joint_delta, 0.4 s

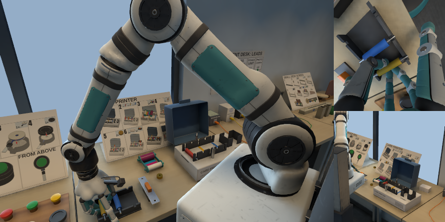R joints -34 40 109 -7 36 -31, 462 252 27, -4 -12 -99, 31 94 -13, 12, tips 0 -16 147, 101 -33 139, 7 11 146, -7 11 146, -102 -33 139. Torso joints 676. Base. Camera -18 434 567, 64 -67 -37, -72 -69 1

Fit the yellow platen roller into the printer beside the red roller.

R500484506502509498488t500510495i499500501m496493496r502493496l508503504
